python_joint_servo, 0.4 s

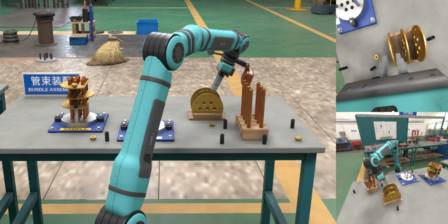R joints 55 20 79 20 95 55, 553 -564 152, 14 39 -91, 94 -35 -1, 23. Base. Camera -1176 277 680, 89 -32 -32, -34 -94 0
arm.servo_j([0.954, 0.347, 1.384, 0.347, 1.653, 0.963])
arm.gripper.move(0.023)
base.move(0.000, 0.000, 0.000)

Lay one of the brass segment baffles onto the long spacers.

arm.servo_j([0.954, 0.348, 1.392, 0.347, 1.641, 0.961])
